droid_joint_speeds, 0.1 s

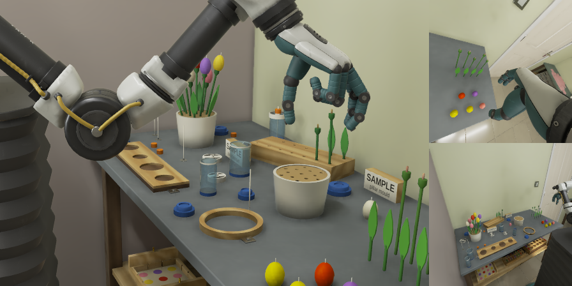R joints 41 3 98 -10 -103 15, 565 -288 304, 0 0 -100, 93 -37 0, 71, tips 15 4 124, 24 88 125, 6 91 125, -10 40 66, -22 39 60. Torso joints 443. Base. Camera 268 -1119 523, 16 94 -29, 99 -17 1

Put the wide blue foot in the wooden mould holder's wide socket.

[0.02, -0.02, -0.05, -0.03, 0.03, 0.00, 0.32, 0.000, 0.011, 0.005, 0.000, 0.000, 0.000, 0.000, -0.014, 0.000, 0.000, 0.000, 0.000, 0.000, 0.000, 0.000, 0.000, 0.032, 0.012, 0.12]
